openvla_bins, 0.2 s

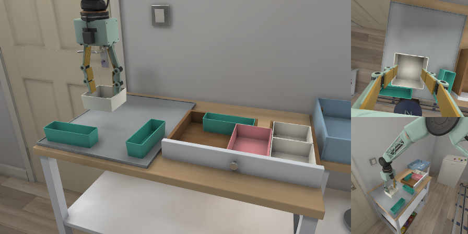R -260 -105 1013, 1 90 43, 95 13 -28, 94. Base. Camera 493, -1 -90 -43

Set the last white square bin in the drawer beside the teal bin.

164 133 117 127 129 129 136 128 128 128
